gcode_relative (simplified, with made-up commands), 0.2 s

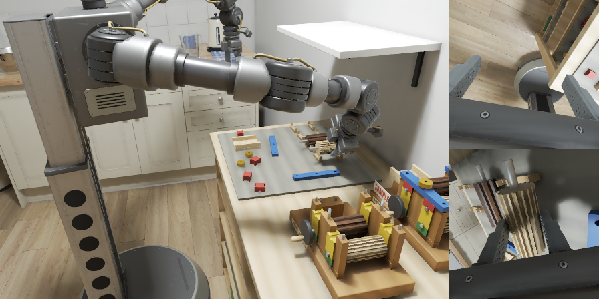R 681 -246 75, 14 66 -74, -15 -73 -67, 43. L 552 311 220, 0 0 -100, 0 -100 0, 110. Base. Camera 68 -1049 575, 27 85 -46, 95 -32 -5

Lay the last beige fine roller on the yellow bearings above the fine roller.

T1 G91 G1 X-13.3 Y-27.7 Z9.7 A0.0 B0.5 C-1.0 S33.1
